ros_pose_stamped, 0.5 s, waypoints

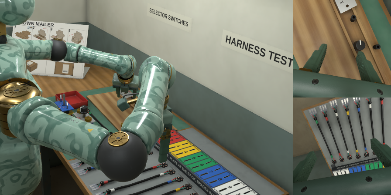R 381 -322 233, 0 0 -100, 0 100 0, 110. L 624 304 82, 27 41 -87, 82 -58 -2, 60. Base. Camera -77 -1044 764, 47 78 -41, 87 -49 6
right_pose: {position: {x: 0.3806, y: -0.3220, z: 0.2335}, orientation: {x: 0.002, y: 1.000, z: 0.002, w: 0.000}}
right_gripper: {position: 0.1100}
left_pose: {position: {x: 0.6239, y: 0.3036, z: 0.0816}, orientation: {x: -0.859, y: -0.443, z: -0.224, w: 0.124}}
left_gripper: {position: 0.0602}
base: {forward: 0.0000, left: 0.0000, turn_left: 0.000}

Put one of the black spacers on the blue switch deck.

right_pose: {position: {x: 0.3803, y: -0.3219, z: 0.2335}, orientation: {x: 0.002, y: 1.000, z: 0.001, w: 0.000}}
left_pose: {position: {x: 0.6830, y: 0.2871, z: 0.0671}, orientation: {x: -0.957, y: -0.113, z: -0.266, w: 0.032}}
base: {forward: -0.0001, left: -0.0001, turn_left: 0.000}
